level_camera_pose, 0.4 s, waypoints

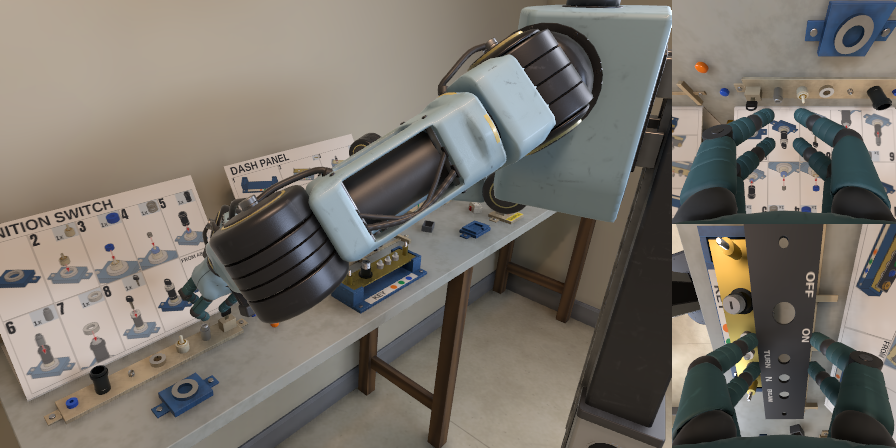R 72 538 1024, 0 100 0, -70 0 72, 51, tips 18 -33 131, 19 34 131, -19 34 131, -19 -33 131. L -222 503 711, -37 84 39, -73 0 -68, 19, tips 19 18 131, 19 -18 131, -19 -17 131, -19 18 131. Base. Camera 1454, 0 44 90, 100 -1 0
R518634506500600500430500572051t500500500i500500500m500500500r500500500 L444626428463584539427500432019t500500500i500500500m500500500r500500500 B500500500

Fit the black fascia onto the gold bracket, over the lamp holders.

R517634505500600500430500572036t500511498i500482496m500482496r500519496 L445626428463584539427500432019t499500499
